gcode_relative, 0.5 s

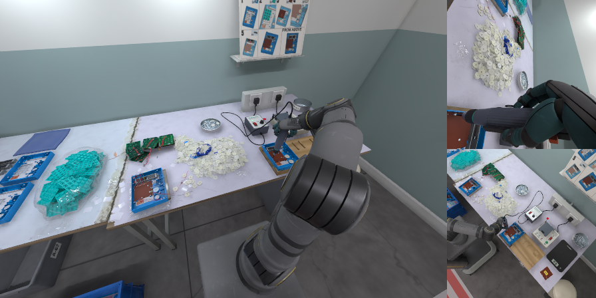R 398 -236 185, 38 -26 -89, 64 76 5, 31, tips 13 14 105, 20 58 106, 5 58 106. Base. Head -17 45. Camera 17 134 573, 68 -21 -71, -29 -96 0

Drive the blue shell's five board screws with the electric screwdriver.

G91 G1 X0.0 Y0.5 Z0.4 A0.0 B0.0 C0.0 S16.4
